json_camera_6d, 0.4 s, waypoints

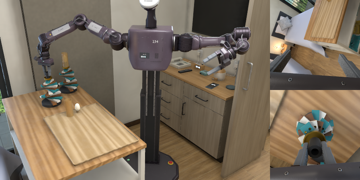R -658 -121 1983, 0 91 41, -94 -14 32, 29. L 396 -125 1438, -86 50 12, 39 49 78, 110. Base. Camera 951, 0 -91 -41
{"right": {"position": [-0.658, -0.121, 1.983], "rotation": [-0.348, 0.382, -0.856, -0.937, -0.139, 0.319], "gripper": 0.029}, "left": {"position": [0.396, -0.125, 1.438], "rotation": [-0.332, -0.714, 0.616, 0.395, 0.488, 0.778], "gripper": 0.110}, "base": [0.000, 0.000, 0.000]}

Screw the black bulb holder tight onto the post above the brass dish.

{"right": {"position": [-0.658, -0.121, 1.984], "rotation": [-0.944, 0.136, -0.301, -0.330, -0.386, 0.861], "gripper": 0.020}, "left": {"position": [0.396, -0.125, 1.438], "rotation": [-0.332, -0.715, 0.615, 0.395, 0.487, 0.779], "gripper": 0.110}, "base": [0.000, 0.000, 0.000]}
